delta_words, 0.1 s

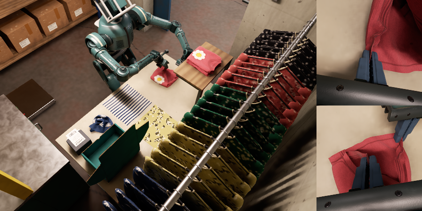R 104 1413 1274, 46 86 23, 73 -21 -65, 4. L 212 1476 1248, -27 91 -30, -75 0 66, 3. Base. Camera 1501, 2 84 54, 100 -3 0

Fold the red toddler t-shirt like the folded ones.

R open 2 L left 1 up 7 away 2 tipaway 0 open 1 B500500500
